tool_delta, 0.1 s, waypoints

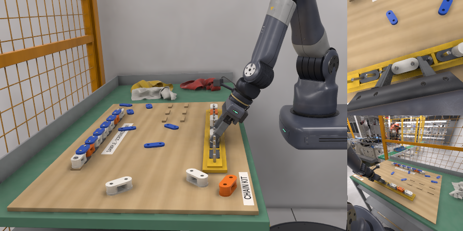R 108 374 1026, -57 82 7, 12 0 99, 65. Base. Camera 422, -1 29 96, 100 5 0

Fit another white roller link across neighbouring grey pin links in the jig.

R500500500501500499514 B500500500
